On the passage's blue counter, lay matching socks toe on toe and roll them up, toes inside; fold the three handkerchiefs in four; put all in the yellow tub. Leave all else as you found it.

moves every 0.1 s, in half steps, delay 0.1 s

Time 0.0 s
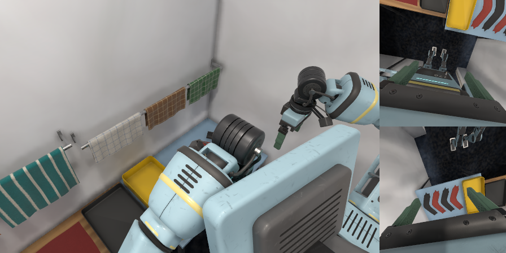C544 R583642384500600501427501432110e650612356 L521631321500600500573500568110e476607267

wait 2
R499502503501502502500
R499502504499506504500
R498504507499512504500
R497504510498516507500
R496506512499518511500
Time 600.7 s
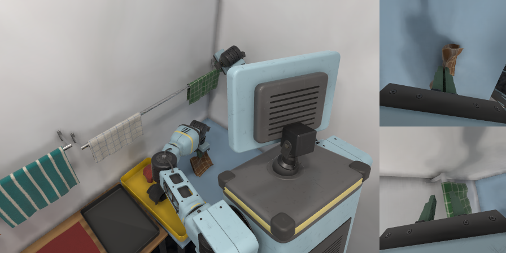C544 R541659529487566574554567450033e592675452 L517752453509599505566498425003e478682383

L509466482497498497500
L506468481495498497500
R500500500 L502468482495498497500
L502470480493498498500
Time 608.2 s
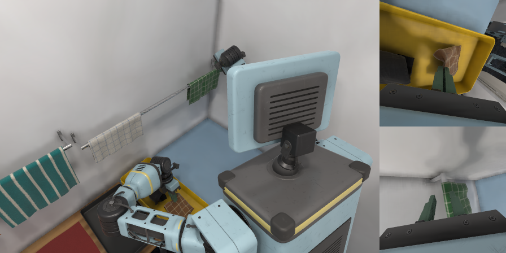C544 R541659529488566574554567450033e592675452 L486760391527593475567463436003e442686337

L487524513
L489524510
L489524510
L491522510
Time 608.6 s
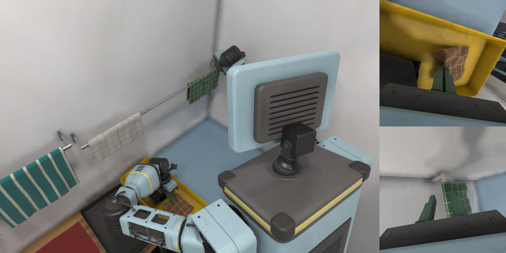C544 R541659529488566574554567450033e592675452 L483764393527593475567463436003e444688339

L495514504
L498506501
hold
hold
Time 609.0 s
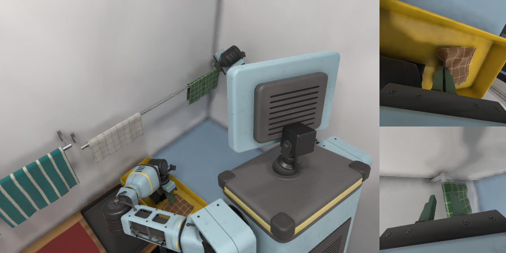C544 R541659529487566574554567450033e592675452 L482768394527593475568463436003e444690340

L501506502
L499512503
L497512503
L495508504500500500510
L496506506500500500506
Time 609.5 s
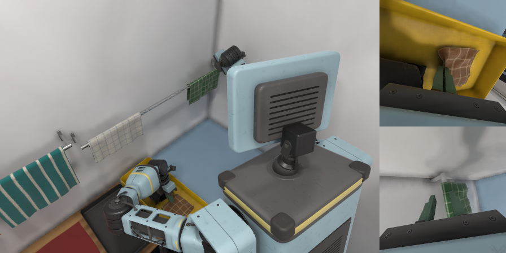C544 R541659529488566574554567450033e592675452 L481770395527593475567463436003e445691340

L497504505500500500512
L496500506
L495500504500500500509
L496496506
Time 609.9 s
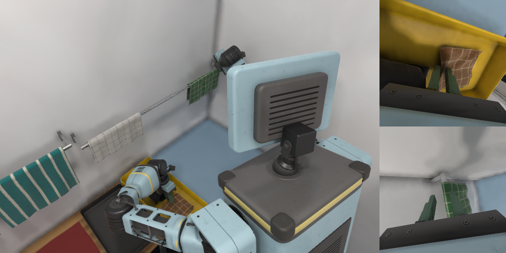C544 R541659529488566574554567450033e592675452 L480771396527593475567463436015e445691341

L496494506
L494488506
L495484504
L495478504
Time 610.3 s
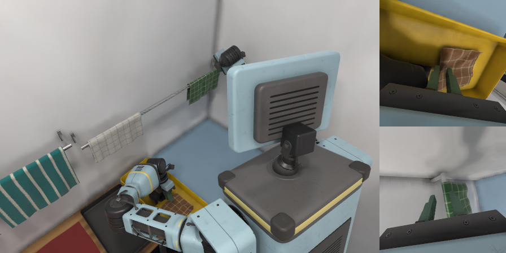C544 R541659529488566574554567450033e592675452 L479769397527593475567463436016e445691342

L497476503500500500503
L497474503505500503500
L499472504508500504500e490478489
L500466506510500505500e489474487
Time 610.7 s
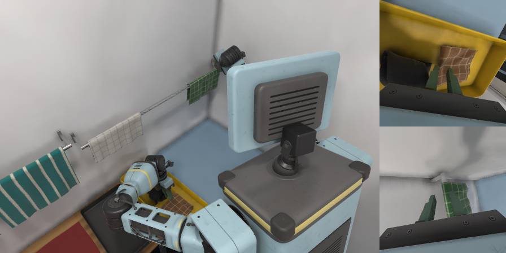C544 R541659529487566574554567450033e592675452 L479764398526593476568464436019e444689341

L502462506513500506503e489476485
L504456507513500506500e490476484
L504456505510498505500
L502470506
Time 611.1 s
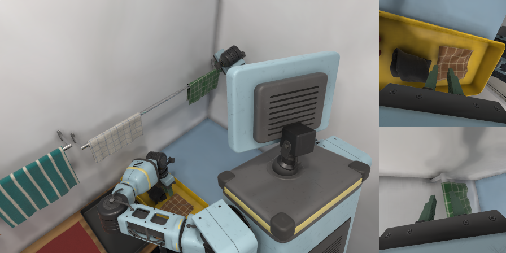C544 R541659529488566574554567449033e592675452 L479756399522596484569473433022e442683338

L501492502503500501500
hold
hold
hold
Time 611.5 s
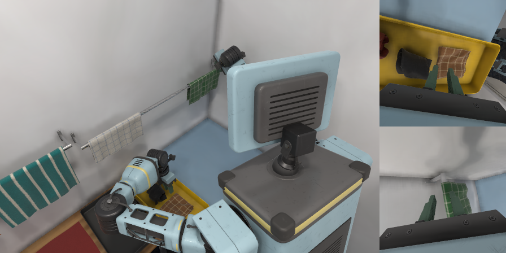C544 R541659529488566574554567450033e592675452 L479752400521597487570476432022e442682337

L509482508506500504500
L516462516511500509500
L518452521517500511500
L518454523517500511500
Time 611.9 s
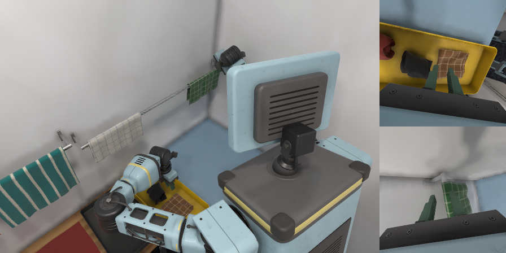C544 R541659529488566574554567450033e592674452 L481747402517598493571483431022e441680337

L517454526516500509500
L518452528516500509503
L518452528517500511500
L519452530515500512500e505470520
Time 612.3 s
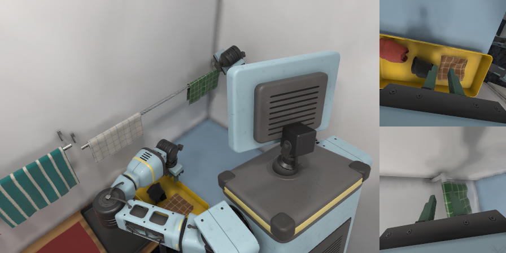C544 R541659529488566574554567450033e592675452 L485737408509599505572497430025e441676339

L519452532514500510500
L517450532516500509500
L517450532517500511500
L518450534517500511500
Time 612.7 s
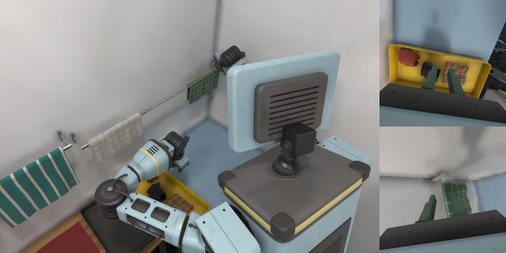C544 R541659529488566574554567450033e592675452 L489728414502599515571509431025e443670343

L520448535516502509500
L519448538516502509503
L519444542518502509500
L517444545518502509500e518464528
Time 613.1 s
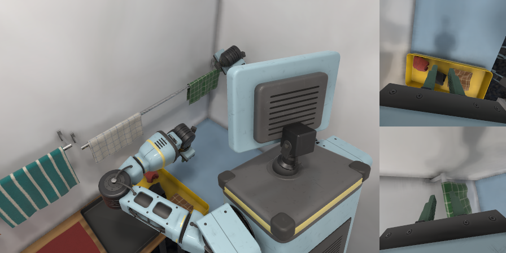C544 R541659529488566574554567450033e592675452 L493715422494596528569525432028e445665348

L518442547518502509500e517464526
L517440549518502509500
L515440552518502509500
L516440554518502509500
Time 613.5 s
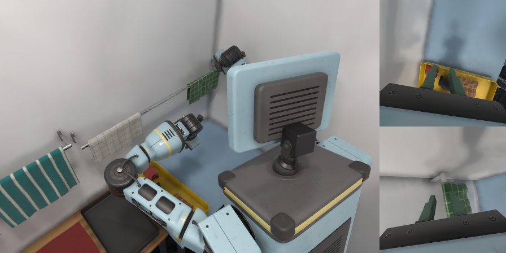C544 R541659529488566574554567450033e592675452 L497702433488591541566538435028e449658354

L516442554518502511503
L516444554518502511500
L517446556518502509500
L515448556518502509500
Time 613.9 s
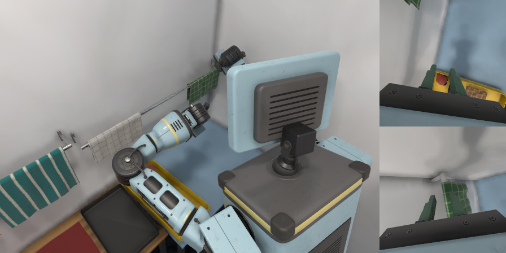C544 R541659529488566574554567450033e592675452 L500690444482583552562551440031e455653361

L514452554518502509500
L514456554518502509500e529476524
L514458554513504508500
L515458556510504505500
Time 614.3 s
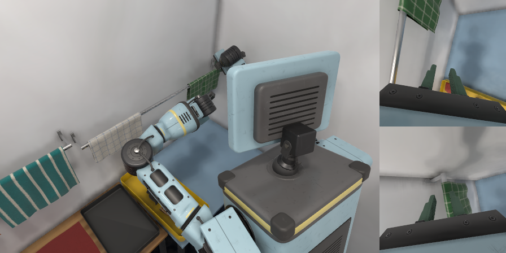C544 R541659529488566574554567450033e592675452 L503681455479576561559560446031e461648367

L515460558510504503500
R500500500498500501500 L517460562510504503500
R499502503497500499500 L517458562508504504500
R497502503497500497500 L515460563508502504503
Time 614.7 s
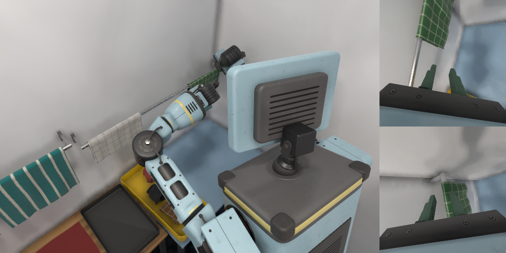C544 R541659529488566574554567449033e592674452 L507671469478571567554566448031e469645373

R497504503496500495500 L514462561510502503500
R495504504496500495500 L512468559510504503500
R495504504496500495500 L510472556510504503500
R495504504496500495500 L507476552510504503500
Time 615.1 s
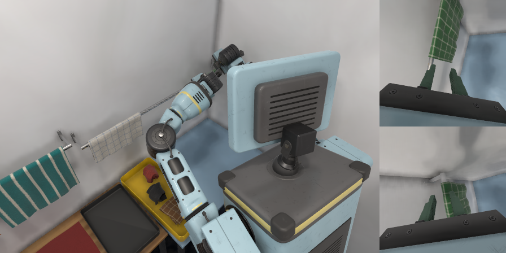C544 R540660530490569572556563447033e591672452 L509663482478566572552570451034e478643379

R497504505494500496500 L503482547510504503500
R497502505494500496500 L500490542508502504500
R495502504496500495500 L498500537e527502512
R495504504496500495500 L496506531e525502511
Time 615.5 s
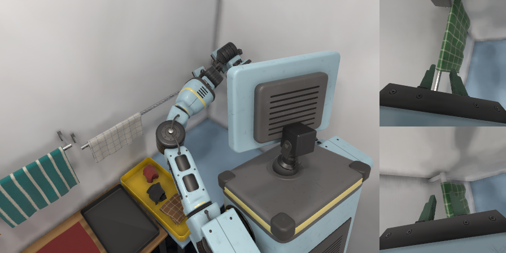C544 R539661531492572569559559445033e589668451 L510660492478561576549574454034e486644384

R497504503496500495500 L493510528
R497504503497500497500 L493516523
L494512515
hold
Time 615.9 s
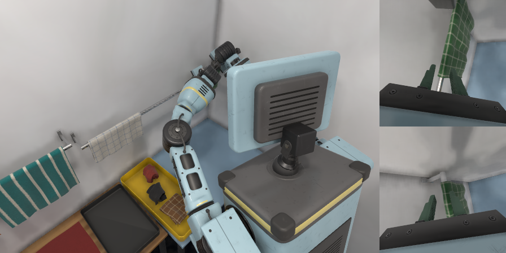C544 R538662532494574567560556444033e587664450 L508663497478561576549574454034e491645386

R500500500
hold
R500502500 L500502500
R503510501 L498508507499502496500
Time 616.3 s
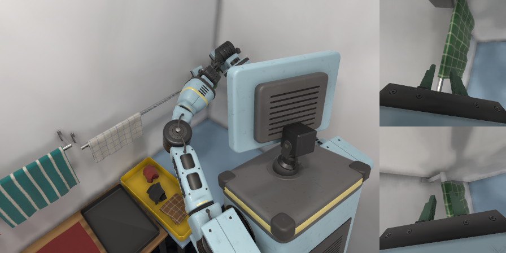C544 R538662532494574567560556443033e587664450 L508663497478561576549574454034e491646387

R505518503 L498514511496502495500
R505520503 L498516513496500495500
R503518503 L498516511496500495500
R503518501 L495514510497500497500
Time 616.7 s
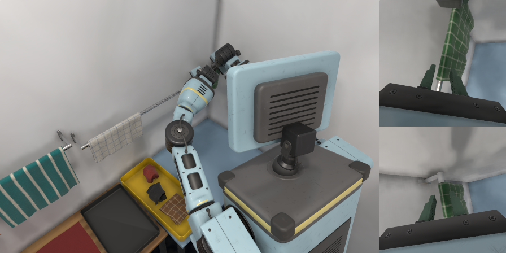C544 R539665532494574567560556443033e588667450 L508666500480564575551572452034e493647388

R498516501 L492512509
R497514503 L492512507
R495514504 L492512507
R494514506 L492510507
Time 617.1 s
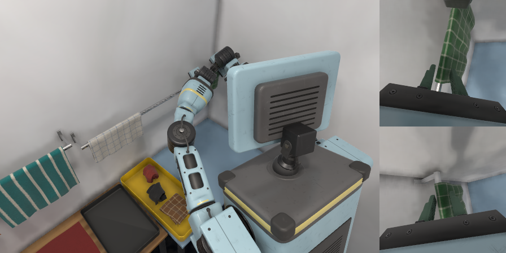C544 R539669533494574567560556443033e589669451 L506669501481565574552571452034e494649389

R492512507 L492510509
R492510507 L492510507
R492508507 L494508506
R494506506 L495504504
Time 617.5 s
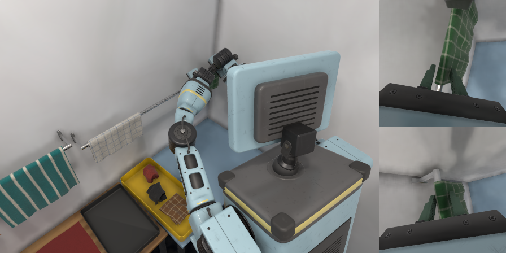C544 R537671534494574567560556443033e588669450 L505671503481565574551571452034e495651390

hold
hold
hold
hold
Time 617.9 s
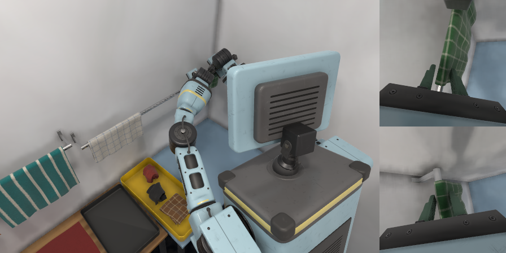C544 R537672535494574567560556443033e587668450 L504671503481565574551571452034e496651390

hold
hold
hold
hold
hold
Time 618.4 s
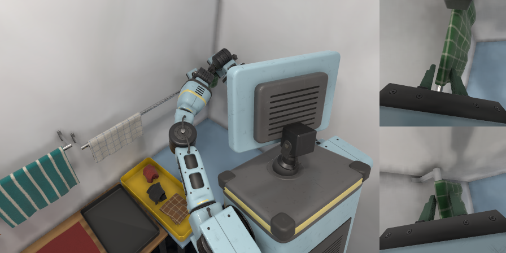C544 R537672535494574567560556443033e587668450 L504671503481565574551571452034e496651390

hold
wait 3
R497500503
R494500506
R492498507
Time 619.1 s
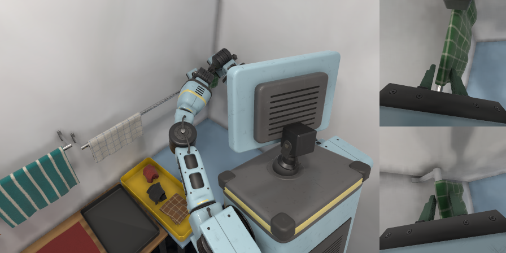C544 R536672535494574567560556443033e587668449 L504671503481565574552571452034e496651390

R493498504
R495500504
R497500505
R497500503
